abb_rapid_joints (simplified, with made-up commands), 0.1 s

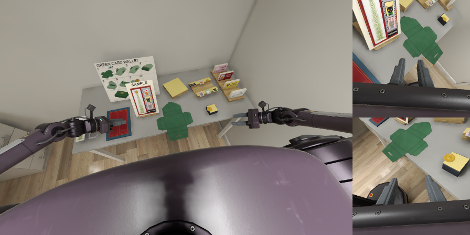R joints -4 91 -52 86 -2 50 -125, 353 -419 194, 36 72 -60, 80 -56 -19, 52. L joints 36 74 -69 100 -25 22 -109, 462 227 225, 31 -73 -61, -70 -61 37, 22. Torso joints 930. Base. Camera 114 -10 822, 46 -10 -88, -20 -98 0
T_ROB_R: MoveAbsJ [-4.0,90.6,-52.4,86.5,-2.0,49.9,-125.5], v10, fine, tool0;
T_ROB_R: g_MoveTo 51.7;
T_ROB_L: MoveAbsJ [35.9,74.1,-69.3,100.0,-25.4,21.9,-109.1], v10, fine, tool0;
T_ROB_L: g_MoveTo 22.4;
Set_torso [930.0];
Set_base [0.0,0.0,0.0];

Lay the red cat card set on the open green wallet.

T_ROB_R: MoveAbsJ [-4.0,90.7,-52.4,86.9,-2.0,49.7,-125.4], v300, fine, tool0;
T_ROB_L: MoveAbsJ [35.8,74.2,-69.3,99.8,-25.4,22.1,-109.1], v80, fine, tool0;
Set_base [25.9,-45.1,4.7];
